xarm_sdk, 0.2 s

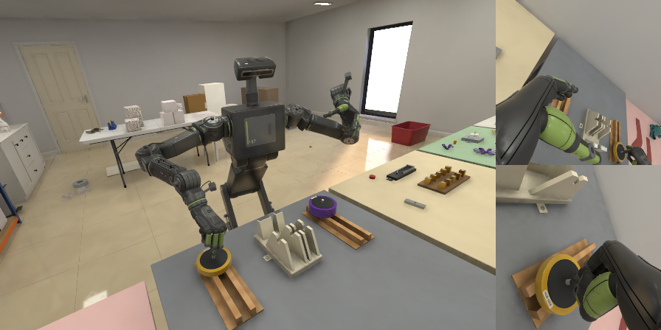R 553 -385 74, 20 -26 -94, 80 60 1, 0, tips 21 44 80, 17 47 124, 6 43 75, -10 40 66, -22 39 60. L 419 186 348, 34 -90 -28, -81 -43 39, 96, tips 15 12 123, 21 -106 124, 4 -106 125, -13 -107 122, -28 -104 102. Base. Camera 1112 -463 580, -86 33 -39, 38 92 -7
right.set_servo_cartesian([553.1, -385.3, 74.2, 179.6, 19.1, 126.5])
right.set_gripper_position(0)
right.move_thumb(20.8, 44.0, 80.2)
right.move_index(17.4, 46.7, 124.1)
right.move_middle(5.9, 43.2, 74.6)
right.move_ring(-10.2, 40.3, 66.4)
right.move_little(-22.4, 39.1, 59.8)
left.set_servo_cartesian([418.6, 186.0, 348.2, 125.9, -61.0, -11.9])
left.set_gripper_position(850)
left.move_thumb(15.0, 12.0, 123.1)
left.move_index(21.1, -105.6, 124.2)
left.move_middle(4.0, -106.2, 125.3)
left.move_ring(-12.6, -106.9, 121.5)
left.move_little(-28.2, -104.4, 102.2)
base.move(0.0, 0.0, 0.0)

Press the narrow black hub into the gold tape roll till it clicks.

right.set_servo_cartesian([553.5, -385.5, 87.2, 179.9, 19.0, 126.7])
right.move_thumb(20.7, 44.1, 79.9)
right.move_index(16.4, 52.7, 126.1)
right.move_middle(6.0, 43.1, 74.1)
right.move_ring(-10.1, 40.2, 66.7)
right.move_little(-22.3, 39.1, 59.7)
left.set_servo_cartesian([420.9, 184.3, 348.0, 126.0, -61.0, -11.9])
base.move(0.1, -0.1, 0.0)
